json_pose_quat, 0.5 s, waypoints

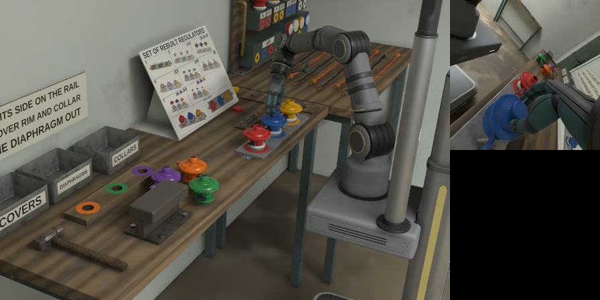R 406 -144 91, 0 0 -100, 2 100 0, 40, tips 13 13 105, 20 65 105, 6 66 105. Base. Camera -262 1677 850, 38 -82 -42, -90 -43 4
{"arm": {"position": [0.406, -0.144, 0.091], "rotation": [0.001, 0.008, 1.000, -0.001], "gripper": 0.040, "thumb": [0.013, 0.013, 0.105], "index": [0.020, 0.065, 0.105], "middle": [0.006, 0.066, 0.105]}, "base": [0.000, 0.000, 0.000]}

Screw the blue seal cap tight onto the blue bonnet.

{"arm": {"position": [0.407, -0.143, 0.090], "rotation": [-0.001, -0.275, 0.961, 0.000]}}
